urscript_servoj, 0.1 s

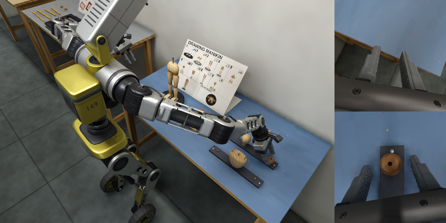R joints 66 58 -96 59 -126 59 97, 490 -590 44, 13 -53 -84, -97 -24 0, 61. L joints 47 87 -65 102 -60 58 -76, 383 352 155, 16 -56 -82, -97 -26 -1, 31. Torso joints 416. Base. Camera -257 -738 979, 45 53 -72, 75 -66 -1
servoj([1.1537, 1.0086, -1.6734, 1.0260, -2.1956, 1.0321, 1.6879]) # right
rq_move(114) # right
servoj([0.8116, 1.5196, -1.1297, 1.7717, -1.0486, 1.0187, -1.3191]) # left
rq_move(182) # left
set_torso([0.416])
set_base([0.000, 0.000, 0.0000])

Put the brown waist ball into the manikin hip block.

servoj([1.1304, 0.9809, -1.6709, 0.9594, -2.1835, 0.9932, 1.6660]) # right
